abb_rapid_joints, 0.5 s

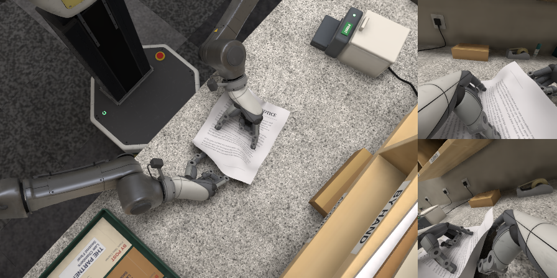R joints 25 55 -66 108 30 -9 87, 535 -115 44, -14 81 -57, 99 15 -4, 39, tips 12 12 134, 16 89 136, 7 47 80, -11 43 71. L joints 29 33 -76 109 -11 -58 125, 527 -15 16, 13 -60 -79, -97 -25 3, 66, tips 9 6 134, 16 -107 136, 7 -47 80, -11 -43 72. Torso joints 851. Camera 623 -233 953, -15 17 -97, 75 66 -1
T_ROB_R: MoveAbsJ [24.8,55.2,-65.7,108.1,30.0,-8.6,86.7], vmax, fine, tool0;
T_ROB_R: g_MoveTo 39.3;
T_ROB_R: Set_thumb [12.3,12.3,133.8];
T_ROB_R: Set_index [16.3,88.9,135.5];
T_ROB_R: Set_middle [7.1,46.7,80.2];
T_ROB_R: Set_ring [-10.6,43.4,71.3];
T_ROB_L: MoveAbsJ [29.2,33.3,-76.1,108.9,-11.1,-58.4,125.1], vmax, fine, tool0;
T_ROB_L: g_MoveTo 66.1;
T_ROB_L: Set_thumb [9.4,5.5,133.8];
T_ROB_L: Set_index [16.4,-106.7,135.6];
T_ROB_L: Set_middle [6.7,-46.9,80.3];
T_ROB_L: Set_ring [-10.8,-43.3,71.5];
Set_torso [851.2];

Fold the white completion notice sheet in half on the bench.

T_ROB_R: MoveAbsJ [24.6,52.1,-64.4,111.4,22.9,-16.0,91.9], vmax, fine, tool0;
T_ROB_R: g_MoveTo 45.6;
T_ROB_R: Set_thumb [11.5,7.5,133.8];
T_ROB_R: Set_index [16.3,94.4,135.5];
T_ROB_R: Set_middle [7.1,46.7,80.8];
T_ROB_R: Set_ring [-10.6,42.8,71.3];
T_ROB_L: MoveAbsJ [29.0,33.1,-76.1,108.6,-11.7,-58.4,125.2], vmax, fine, tool0;
T_ROB_L: g_MoveTo 63.3;
T_ROB_L: Set_thumb [10.0,3.7,133.6];
T_ROB_L: Set_index [16.0,-102.6,136.6];
T_ROB_L: Set_middle [6.5,-46.9,80.5];
T_ROB_L: Set_ring [-10.6,-43.2,71.1];
Set_torso [850.3];
